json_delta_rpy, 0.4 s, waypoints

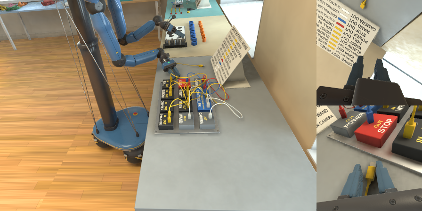R 512 -151 22, 53 -68 -50, -79 -61 0, 30. L 568 149 197, 84 -23 -50, 1 92 -40, 26. Base. Camera 541 -1530 807, -10 79 -60, 99 6 -9

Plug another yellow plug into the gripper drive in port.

{"right": {"position": {"x": 0.5, "y": -0.1, "z": -3.1}, "rotation": {"roll": 0.0, "pitch": 0.0, "yaw": 0.1}, "grip": 0.00}, "left": {"position": {"x": -0.1, "y": 0.3, "z": 0.0}}}
